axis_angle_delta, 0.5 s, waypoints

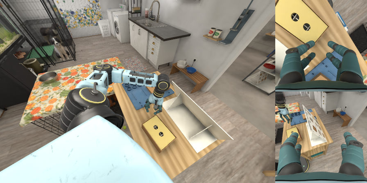R 476 -286 392, 47 74 -49, 84 -54 -2, 112, tips 19 -66 131, 19 66 131, -19 66 131, -19 -66 131. L 366 243 172, -22 -3 -97, -58 81 11, 31, tips 18 24 131, 19 -24 131, -19 -24 131, -19 22 131. Base. Head 52 49. Camera 102 61 707, 41 52 -75, 78 -62 0

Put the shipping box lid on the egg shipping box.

right position: 0.0 0.0 0.0; rotation: -0.82 0.38 -0.43 0.1
left position: 5.7 8.5 2.1; rotation: 0.00 -0.39 0.92 37.5; index: 0.0 0.0 0.0; middle: 0.0 -0.1 0.0; ring: 0.0 0.0 0.0
base: 0.0 0.0 0.0
